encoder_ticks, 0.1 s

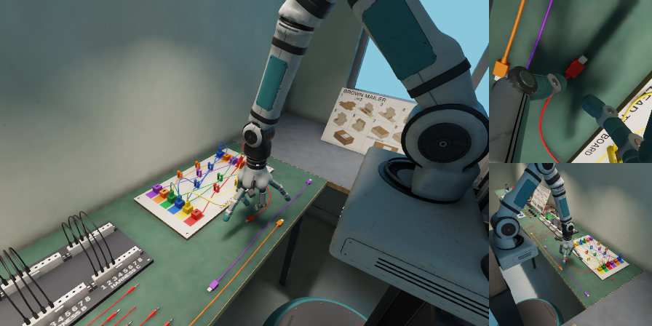R joints 4 37 130 2 15 26, 425 -21 824, -4 1 -100, 85 -52 -4, 89, tips 0 -20 147, 111 -36 130, 12 16 146, -69 95 129, -110 -36 131. Torso joints 735. Base. Camera 162 532 1367, 41 -74 -54, -85 -52 7
2090,2468,3525,2065,2222,2344,89,0,-20,147,111,-36,130,12,16,146,-69,95,129,-110,-36,131,735,0,0,2048

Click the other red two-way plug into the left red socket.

2090,2498,3518,2073,2199,2336,90,0,-20,147,111,-36,130,12,17,146,-69,95,129,-111,-36,129,735,0,0,2048
